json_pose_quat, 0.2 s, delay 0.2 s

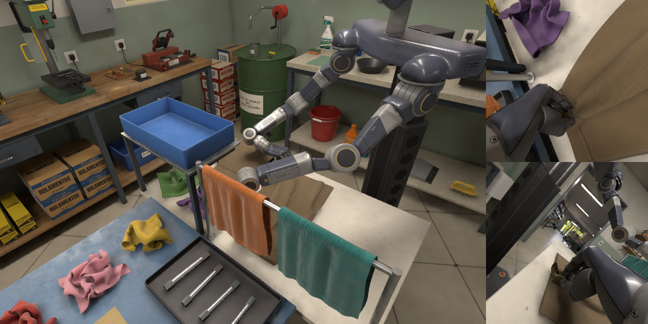R 357 -89 36, -32 49 -81, -56 59 58, 3, tips 15 35 122, 19 54 125, 4 53 124, -13 57 122, -28 81 110. L 630 243 33, -31 49 -81, -61 55 57, 5, tips 17 -36 124, 23 -55 126, 3 -56 125, -13 -58 122, -30 -60 111. Base. Camera 807 894 845, -18 -79 -58, -96 26 -5
{"right": {"position": [0.357, -0.089, 0.036], "rotation": [0.068, 0.338, -0.890, -0.299], "gripper": 0.003, "thumb": [0.015, 0.035, 0.122], "index": [0.019, 0.054, 0.125], "middle": [0.004, 0.053, 0.124], "ring": [-0.013, 0.057, 0.122], "little": [-0.028, 0.081, 0.110]}, "left": {"position": [0.630, 0.243, 0.033], "rotation": [0.052, 0.365, -0.880, -0.300], "gripper": 0.005, "thumb": [0.017, -0.036, 0.124], "index": [0.023, -0.055, 0.126], "middle": [0.003, -0.056, 0.125], "ring": [-0.013, -0.058, 0.122], "little": [-0.030, -0.060, 0.111]}, "base": [0.000, 0.000, 0.000]}

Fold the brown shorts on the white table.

{"right": {"position": [0.357, -0.088, 0.040], "rotation": [0.048, 0.341, -0.915, -0.210], "gripper": 0.041, "thumb": [0.015, 0.019, 0.124], "index": [0.021, 0.075, 0.125], "middle": [0.004, 0.075, 0.125], "ring": [-0.013, 0.075, 0.121], "little": [-0.027, 0.077, 0.109]}, "left": {"position": [0.628, 0.243, 0.035], "rotation": [0.033, 0.372, -0.906, -0.200], "gripper": 0.042, "thumb": [0.015, -0.019, 0.124], "index": [0.021, -0.075, 0.125], "middle": [0.004, -0.075, 0.125], "ring": [-0.012, -0.075, 0.121], "little": [-0.028, -0.076, 0.109]}}
